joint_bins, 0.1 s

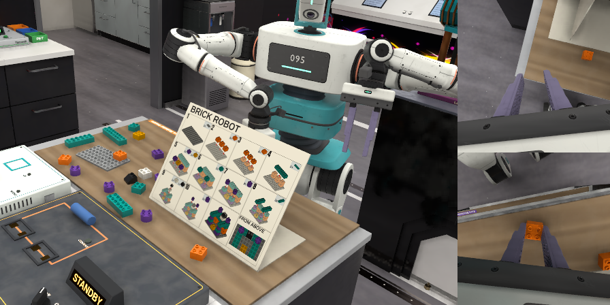R joints 99 16 -112 117 -91 69 -47, 326 -30 28, 0 0 -100, 56 83 0, 31. L joints 104 70 -77 134 -88 99 70, 387 280 228, 34 4 -94, 12 -99 0, 40. Torso joints 369. Base. Camera 1538 515 748, -79 -42 -44, -49 87 6

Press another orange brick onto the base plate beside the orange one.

132 132 132 130 134 132 127 30 128 128 128 128 128 128 128 80 128 128 128 128
